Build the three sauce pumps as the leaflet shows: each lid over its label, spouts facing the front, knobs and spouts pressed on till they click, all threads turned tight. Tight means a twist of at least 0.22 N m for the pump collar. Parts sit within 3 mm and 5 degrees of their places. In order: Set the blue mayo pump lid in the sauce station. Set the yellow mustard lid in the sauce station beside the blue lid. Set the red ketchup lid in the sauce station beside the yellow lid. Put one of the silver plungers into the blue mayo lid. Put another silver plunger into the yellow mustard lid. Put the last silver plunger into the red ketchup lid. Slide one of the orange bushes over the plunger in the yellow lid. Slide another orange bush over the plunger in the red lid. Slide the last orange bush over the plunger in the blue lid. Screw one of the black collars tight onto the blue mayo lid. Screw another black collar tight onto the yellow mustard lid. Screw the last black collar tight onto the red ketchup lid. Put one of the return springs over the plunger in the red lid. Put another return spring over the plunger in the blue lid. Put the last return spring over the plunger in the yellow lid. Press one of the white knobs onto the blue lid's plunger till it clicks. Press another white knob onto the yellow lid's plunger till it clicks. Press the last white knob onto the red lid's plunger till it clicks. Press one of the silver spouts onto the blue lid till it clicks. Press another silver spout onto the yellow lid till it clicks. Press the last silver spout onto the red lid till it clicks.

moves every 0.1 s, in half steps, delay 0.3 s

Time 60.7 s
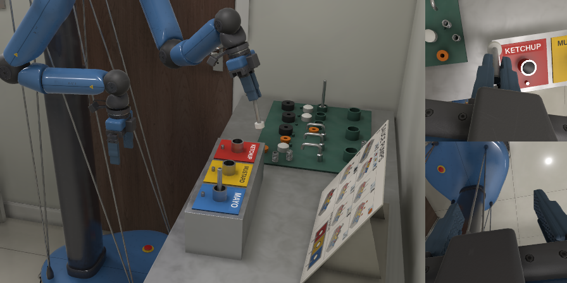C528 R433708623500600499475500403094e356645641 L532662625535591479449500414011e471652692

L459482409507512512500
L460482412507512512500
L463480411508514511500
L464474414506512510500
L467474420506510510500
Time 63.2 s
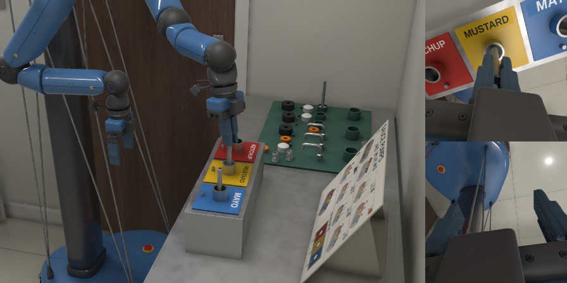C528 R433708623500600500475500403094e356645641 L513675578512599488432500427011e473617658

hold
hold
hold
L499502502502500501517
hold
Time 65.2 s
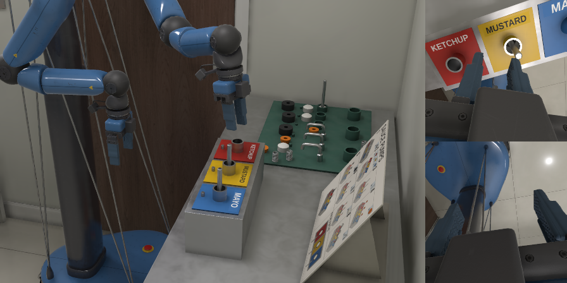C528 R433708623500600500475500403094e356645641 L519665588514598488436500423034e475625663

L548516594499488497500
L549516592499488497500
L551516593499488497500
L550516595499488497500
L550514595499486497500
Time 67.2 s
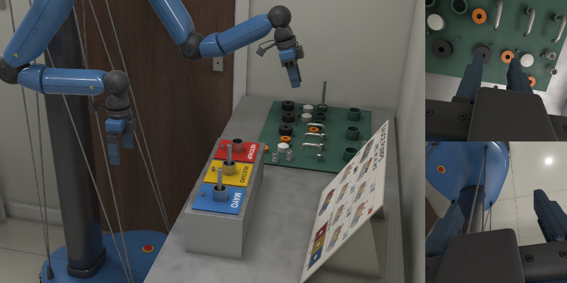C528 R434708623500600500475500403094e356645641 L574677692531595493478500402034e485654717

L548504594500486496500
L548506594502488496500
L548506594502488496500
L549510592500488496500
L551520589500488496500
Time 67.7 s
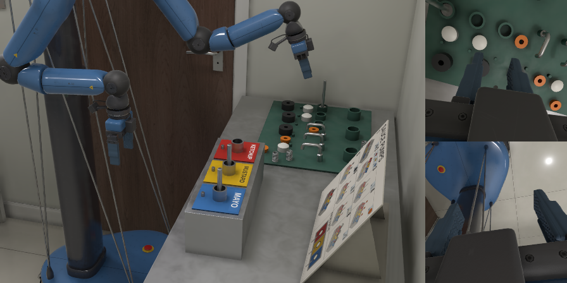C528 R434708623500600500475500403094e356645641 L587679718534594496490500401034e491651726

L549530579499490497500
L538534554501494498500
L527534526501496498500
L514522507
hold
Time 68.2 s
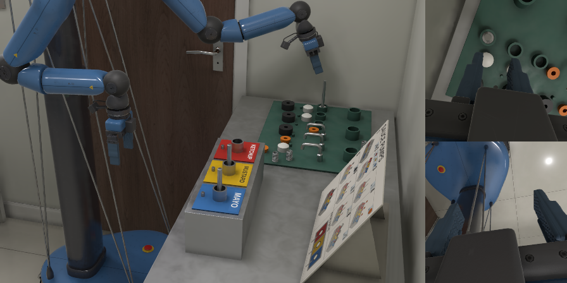C528 R434708623500600500475500403094e356645641 L601685742537593499500499400034e500645736

hold
L498498499
hold
hold
L509520500
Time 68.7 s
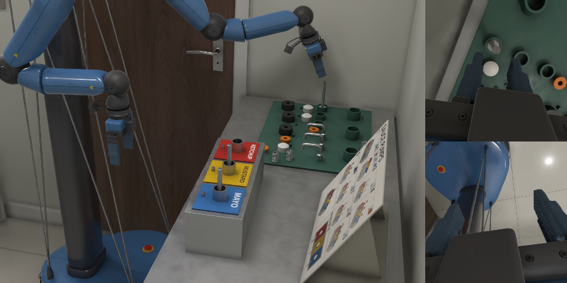C528 R433708623500600500475500403094e356645641 L604689744537593500501500400034e502642737

L515538501
L518544500501500498500
L518544500
L515538501
L513530502500500500466
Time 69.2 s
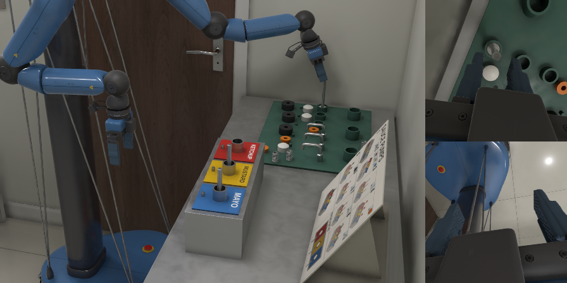C528 R434708623500600500475500403094e356645641 L606694744537593500501500400034e504641737

L508518502
L503508499
hold
hold
hold
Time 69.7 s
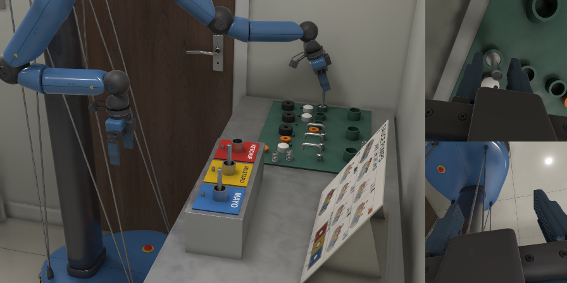C528 R434708623500600500475500403094e356645641 L609703744538593500501500400032e508637737

hold
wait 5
L498470499
L497442496
L488430483500502500500
L476430466500504500500
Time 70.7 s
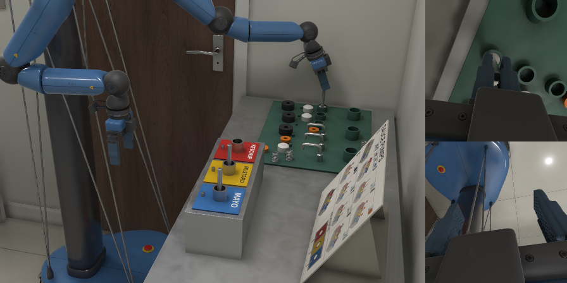C528 R434708623500600500475500403094e356645641 L609702744538593500501500400011e508636737

L462442444500506500500
L451460426499508502500
L446474414499508502500
L443480411500508500500
L441482410500510500500
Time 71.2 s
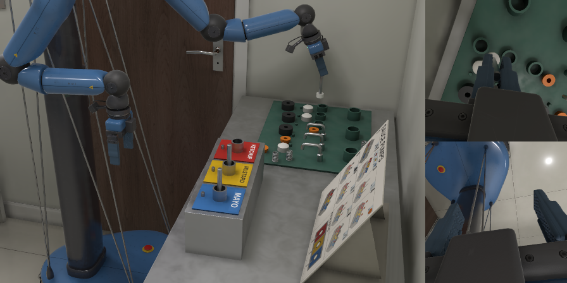C528 R434708623500600500475500403094e356645641 L603685735538592499497500400011e503642734

L440484411499510502500
L442484412499510502500
L442482412500510500500
L443480411500510500500
L443480411499510502500
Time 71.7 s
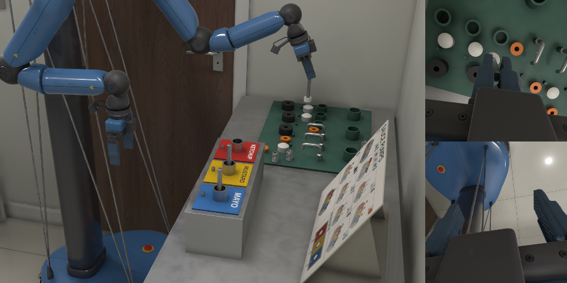C528 R434708623500600500475500403094e356645641 L587679711538593496489500401011e492651725

L442480412499510502500
L444478413500510500500
L444476413500510500500
L442478412500510500500
L444478413500510500500
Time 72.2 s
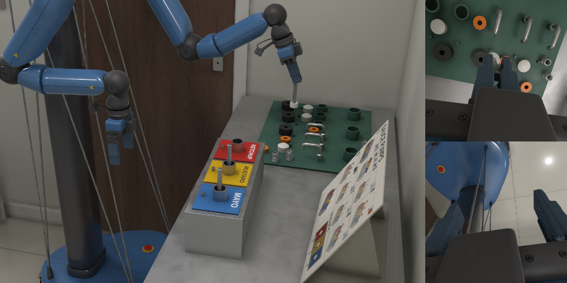C528 R434708623500600500475500403094e356645641 L571674687537593492480500402011e483655717

L444476413499510502500
L443476415499510502500
L444476413500510500500
L444474413500508500500
L443472415500508500500
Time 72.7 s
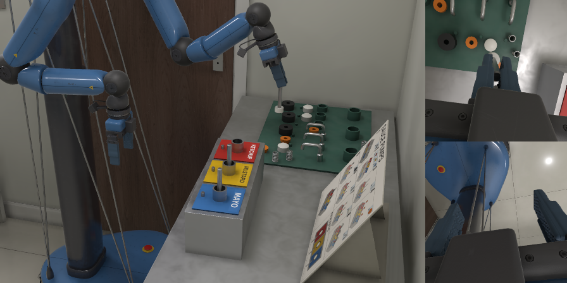C528 R434708623500600500475500403094e356645641 L556667662536593489471500404011e478655708

L443472415499510502500
L446470414499510502500
L445472416500510500500
L445472416500510500500
L443476415500508500500
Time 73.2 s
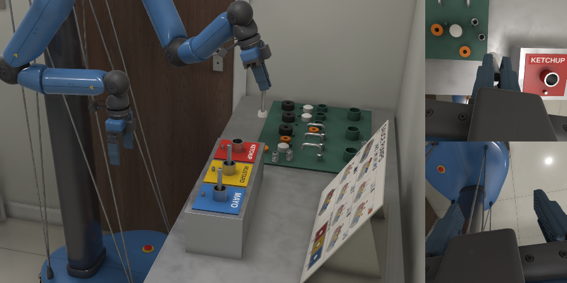C528 R433708623500600500475500403094e356645641 L540660639535593486463500407011e475652696

L443482415498508499500
L451502427497508501500
L461522443499506502500
L478538467
L494540490
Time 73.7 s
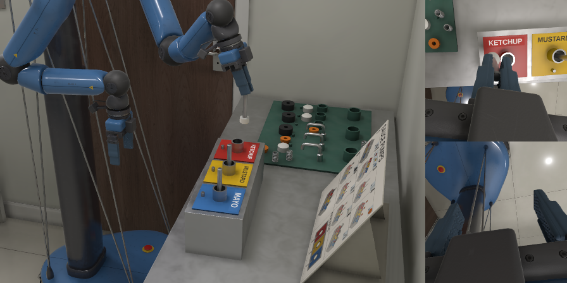C528 R434708623500600500475500403094e356645641 L525654615534593483455500411011e471646682

L501526503
L501508503
hold
hold
L501502498499502497500
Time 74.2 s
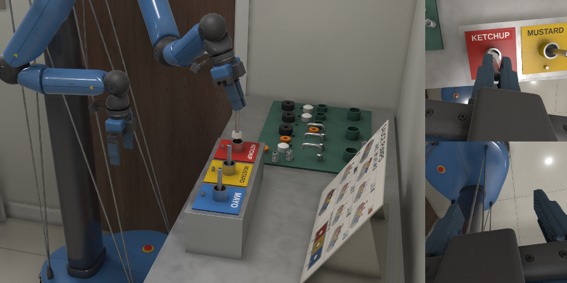C528 R434708623500600500475500403094e356645641 L521662610533593483454500411011e468646681

L502508496498502495500
L501514498497500496500
L500522500
L502530501
L500538500
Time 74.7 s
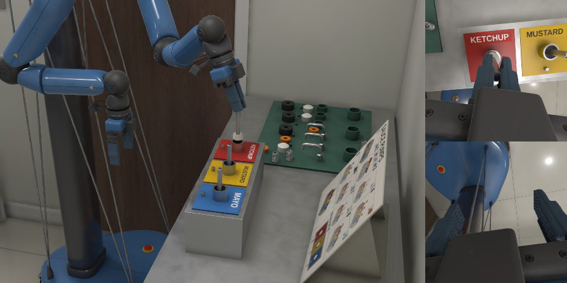C528 R433708623500600500475500403094e356645641 L521664609535592482453500412011e467647682

L500550500
L500560500
L499558502
L499546502
L500526500
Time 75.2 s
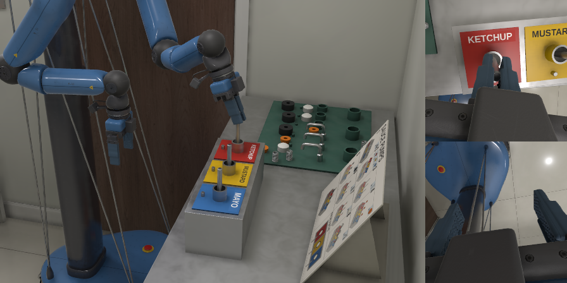C528 R434708623500600500475500403094e356645641 L521675609535592481453500412011e466650685

L500506500
hold
hold
L500504500500500500517
hold
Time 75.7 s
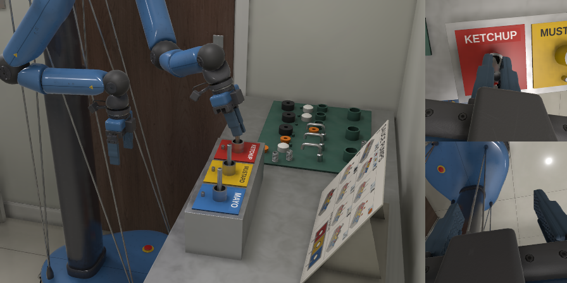C528 R433708623500600500475500403094e356645641 L521682609535592481453500412011e464652687

hold
hold
hold
hold
L500484500
L500458500
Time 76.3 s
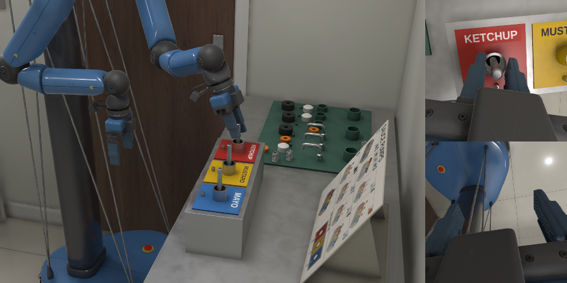C528 R433708623500600500475500403094e356645641 L521683609535592481453500412028e464652688

L500434500500500500525
L499418502
L506430512502502501500
L517460528502506501500
L528496547503510504500
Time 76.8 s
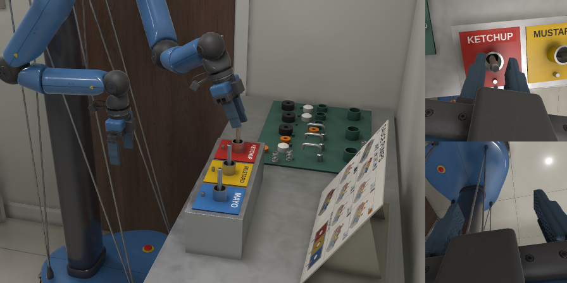C528 R433708623500600500475500403094e356645641 L521673609535592481453500412029e465650686

L539528563502514505500
L543548572502514505500
L545554573505514504500
L545554573505516504500
L544552574505518504500
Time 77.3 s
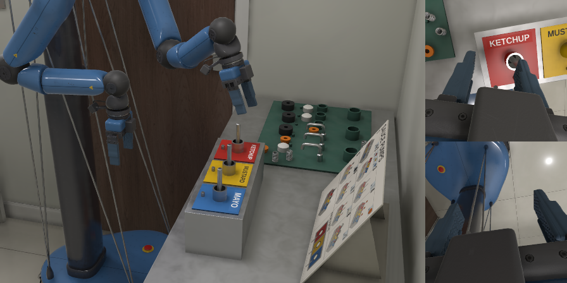C528 R433708623500600500475500403094e356645641 L528669621531593479445500416053e469651689

L543548576505518504500
L545546577505518504500
L545546577505518504500
L545548577505518504500
L545546577505516504500
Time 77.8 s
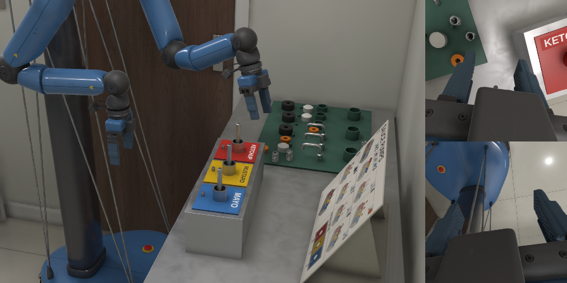C528 R433708623500600500475500403094e356645641 L540684641523595479432500426053e471656703

L547542578505516503500
L546540580505518503500
L545538582505518503500
L545542577505516503500
L545550568505514503500
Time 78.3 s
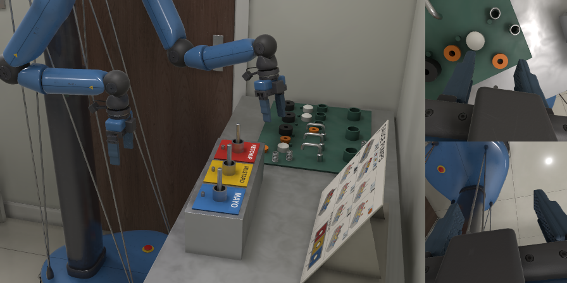C528 R434708623500600500475500403094e356645641 L553696663516597480421500439053e475658712

L535554548504510502500
L520550523
L508536506
L503514499503500499500
hold
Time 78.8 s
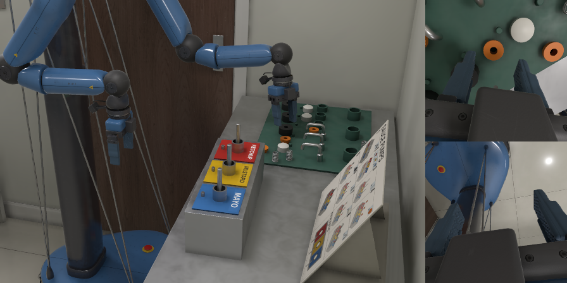C528 R434708623500600500475500403094e356645641 L564710680510598481414499450053e482655717

L498498499
hold
L499514497
L499536493
L500546491
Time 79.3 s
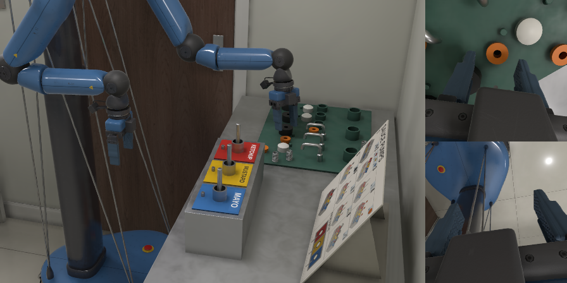C528 R433708623500600500475500403094e356645641 L565713680511598482413500450053e483655717

L502542492498500499500
L501530494498500499460
L501514498500500500460
L500504500500500500460
L499502502500500500460
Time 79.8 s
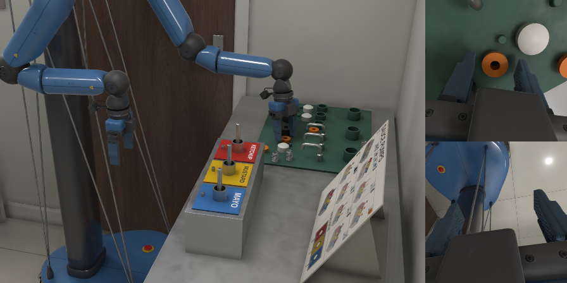C528 R434708623500600500475500403094e356645641 L565723678511598482413500450053e484654716

L499500502500500500464
hold
L500500500
hold
hold
L500486500
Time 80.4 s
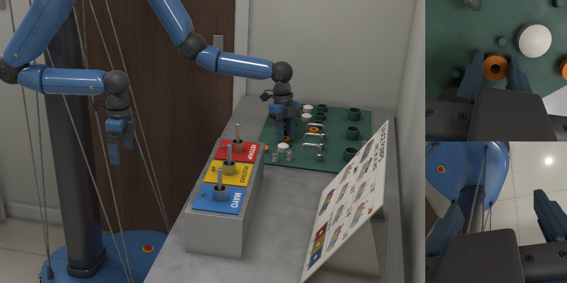C528 R433708623500600500475500403094e356645641 L565724678511598482413500450033e485654716

L499468497
L495450487500498500500
L490438475
L482432454500496500500
L474432434500494500500
L468438423500494500500
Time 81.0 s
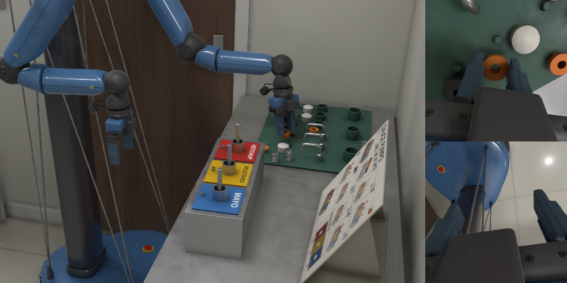C528 R434708623500600500475500403094e356645641 L565718677511598482414500449033e483655716

L466444417499494502500
L465448416499494502500
L465450416500494500500
L463452416500494500500
L461452415499492502500
